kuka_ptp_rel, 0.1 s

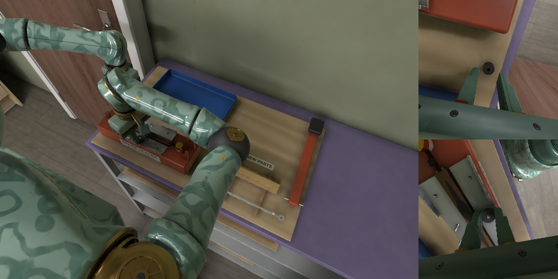R joints 83 5 -81 102 -147 125 154, 380 42 93, -1 -1 -100, -97 23 0, 21. L joints 103 36 -109 91 120 -87 79, 525 199 57, -1 0 -100, 1 100 0, 30. Torso joints 315. Base. Camera 101 -322 739, 48 23 -85, 44 -90 1

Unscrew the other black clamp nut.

R: PTP_REL {A1 0.38, A2 -0.05, A3 -0.22, A4 -0.11, A5 0.70, A6 -0.40, A7 -1.92}
R: GRIP(0.0)
